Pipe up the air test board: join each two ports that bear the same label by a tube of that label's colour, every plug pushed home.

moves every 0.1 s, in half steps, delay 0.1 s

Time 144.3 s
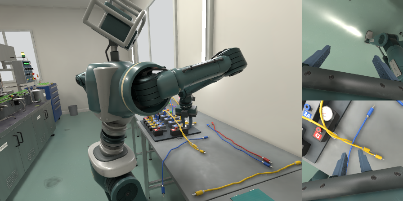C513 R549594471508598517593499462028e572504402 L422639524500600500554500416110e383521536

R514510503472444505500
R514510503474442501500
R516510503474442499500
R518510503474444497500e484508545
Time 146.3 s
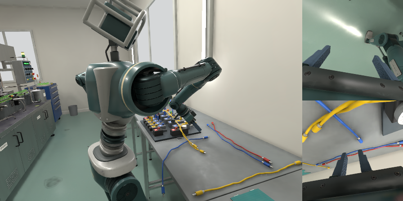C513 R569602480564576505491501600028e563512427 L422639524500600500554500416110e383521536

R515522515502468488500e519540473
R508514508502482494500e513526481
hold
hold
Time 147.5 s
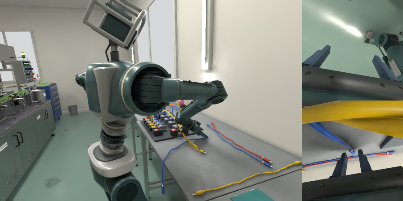C513 R579618487571566523468501595028e566536420 L422639524500600500554500416110e383521536

hold
R504506500
R504506500500500500500
hold
R504506500500500500472
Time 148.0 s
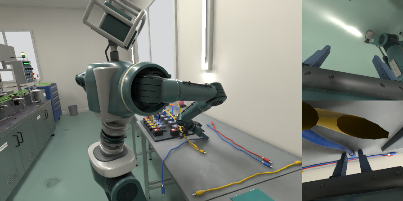C513 R580619488571566524467501595028e566537421 L422639524500600500554500416110e383521536

hold
hold
hold
hold
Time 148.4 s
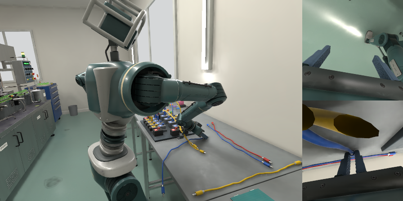C513 R581619488571566524467501595013e566537421 L422639524500600500554500416110e383521536

hold
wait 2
R502478492
R503448482498500502500
R501420466498500504500
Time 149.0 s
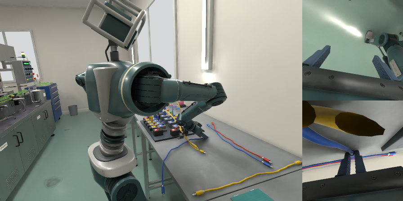C513 R581618487571566524467501595012e566536420 L422639524500600500554500416110e383521536

R496410452498502508500
R496406444498502510500
R496406442498500510500e521422435
R494406440496500508500
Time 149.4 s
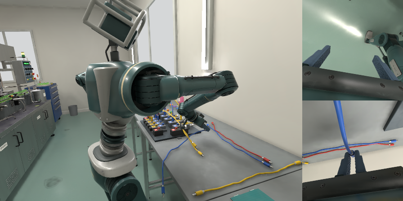C513 R581601479568569523468500595012e572523409 L422639524500600500554500416110e383521536

R492406440496502508500
R492406442496502510500
R492406442496500510500
R490404444498500508500
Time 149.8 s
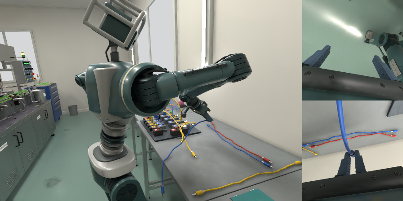C513 R579581466564574521468501595012e574508394 L422639524500600500554500416110e383521535

R488404445498502508500
R488404447496502508500e483448427
R488404447496500510500e477450427
R488404447498500510500e473456425
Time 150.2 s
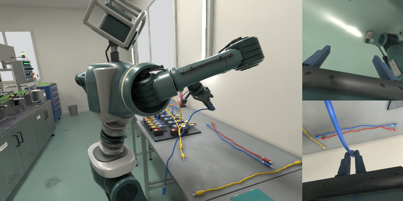C513 R577562455560578519469501595012e572497378 L422639524500600500554500416110e383521535

R486404445498502508500
R486402447496502508500
R488404447496500508500
R488404445498500508500
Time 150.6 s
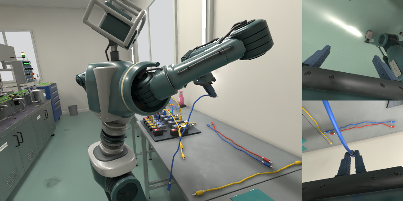C513 R574542444555582517469501595012e566489363 L422639524500600500554500416110e383521536

R486406441498500508500
R486410439496502508500e468488451
R490418440496502508500e470492455
R514448445e480512455
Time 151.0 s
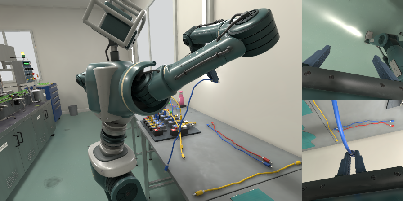C513 R572522432550585516469501595012e560487351 L422639524500600500554500416110e383521536

R542488454e492530460
R567534481500500496500e503538474
R578562507502500492500e512536491
R581574523502500490500
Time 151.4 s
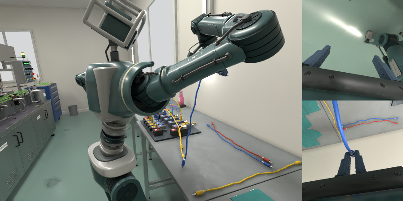C513 R579518423549586515470501595012e558492343 L422639524500600500554500416110e383521536

R583574525504502490500
R585572526504500490500
R587570526504500490500
R585568528502500490500
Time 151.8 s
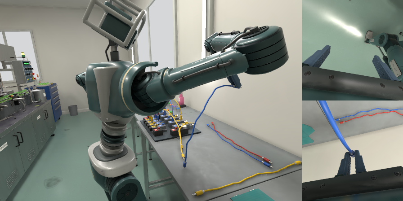C513 R596533428554582516470501595012e561498344 L422639524500600500554500416110e383521536

R585570528502500490500e519514525
R583572527504500490500e519516527
R579574525504500490500
R573580523502500490500
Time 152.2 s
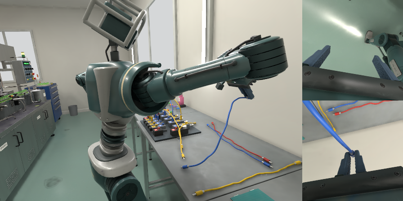C513 R613547433559578518470501595012e566502349 L422639524500600500554500416110e383521536

R569584523502500490500
R565590523504500492500
R561592521504498492500
R559594520502498492500
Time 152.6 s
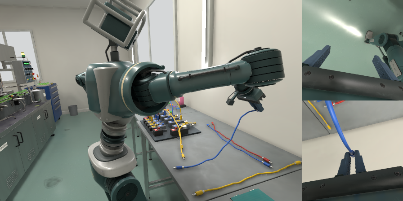C513 R628565437564574519470501595012e570509356 L422639524500600500554500416110e383521536

R557596518502500492500
R553596520502500494500e518540553
R551598518504500494500
R549598518504500494500
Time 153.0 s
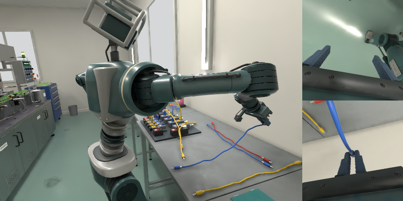C513 R640584440567571520470502595012e574517365 L422639524500600500554500416110e383521536

R545602516502500494500
R539602516502500494500
R533602513502500494500
R520586509
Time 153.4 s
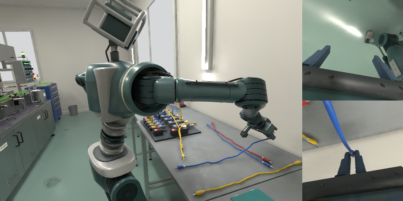C513 R650604443570568521470502595012e576530376 L422639524500600500554500416110e383521536

R508562506
R500532504
hold
hold
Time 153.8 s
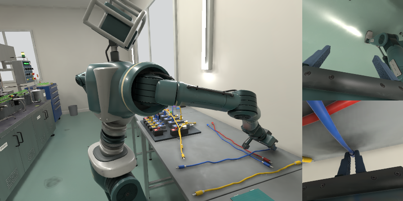C513 R652618444571567522470501595012e575539383 L422639524500600500554500416110e383521536

hold
R500500500500500500511
hold
hold
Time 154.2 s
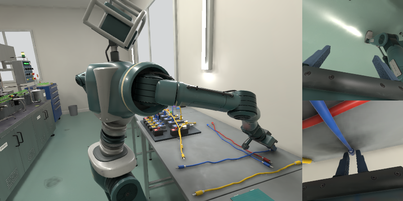C513 R652618444571567522470501595023e575539383 L422639524500600500554500416110e383521536

hold
R488486498
R468464493
R442446488500510504500
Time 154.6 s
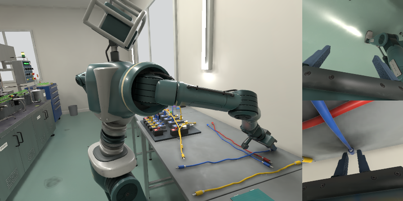C513 R651616444571567522470501595023e575539382 L422639524500600500554500416110e383521536

R416442489498526508500e503454464
R400452494497542514503e504462492
R398472500499552516500
R396488502499556518503
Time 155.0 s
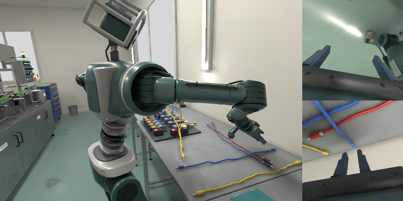C513 R633605442570571506491500600026e575530375 L422639524500600500554500416110e383521536

R396492504501558518500
R392494506503558520500
R386494507503558518500
R380494507505558516500e498510544
